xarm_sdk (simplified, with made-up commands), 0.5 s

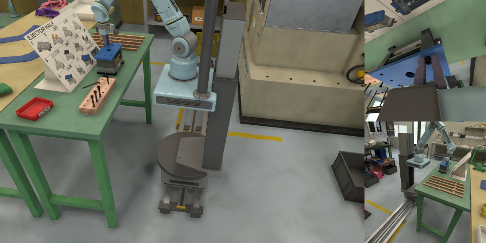R 527 -98 948, 0 -1 -100, -20 -98 1, 12. Base. Camera -92 1323 1597, 8 -77 -63, -99 -14 4
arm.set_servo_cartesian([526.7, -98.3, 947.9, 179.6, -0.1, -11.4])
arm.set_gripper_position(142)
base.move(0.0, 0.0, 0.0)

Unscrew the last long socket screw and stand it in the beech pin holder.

arm.set_servo_cartesian([526.0, -98.2, 949.8, 179.5, 0.0, 0.4])
arm.set_gripper_position(84)
base.move(-0.1, 0.1, 0.0)
